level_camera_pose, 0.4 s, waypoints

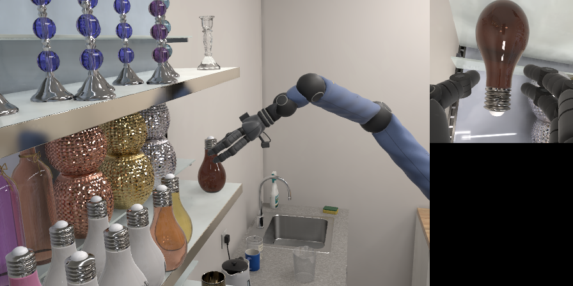R -6 344 1386, -83 55 4, -4 0 -100, 63, tips 0 -44 176, 15 42 178, -15 42 178. Camera 480, -1 22 97, 100 4 0
R498586597417555504496500400063t500500500i500500500m500500500

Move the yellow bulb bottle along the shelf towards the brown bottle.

R501586596417555504496500400064t500499500
